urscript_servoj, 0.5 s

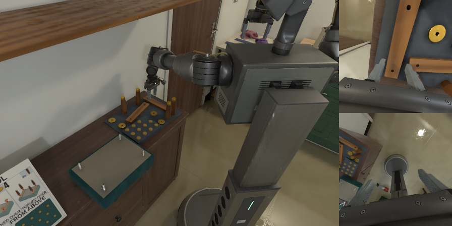R joints 159 8 -123 113 -40 55 -160, 381 -69 581, 0 0 -100, 0 -100 0, 110. L joints 74 27 -109 38 -62 11 -29, 617 417 69, 0 0 -100, -71 70 0, 50. Torso joints 878. Base. Camera -652 526 970, 76 -14 -64, -14 -99 6
servoj([2.7800, 0.1434, -2.1438, 1.9799, -0.6974, 0.9575, -2.7867]) # right
rq_move(0) # right
servoj([1.2863, 0.4750, -1.9049, 0.6561, -1.0837, 0.1942, -0.5042]) # left
rq_move(139) # left
set_torso([0.878])
set_base([0.000, 0.000, 0.0000])

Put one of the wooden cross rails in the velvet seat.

servoj([2.7790, 0.1437, -2.1454, 1.9789, -0.6975, 0.9577, -2.7885]) # right
servoj([1.2396, 0.4245, -1.9324, 0.5484, -1.0381, 0.2380, -0.5323]) # left
set_base([0.000, 0.000, -0.0005])
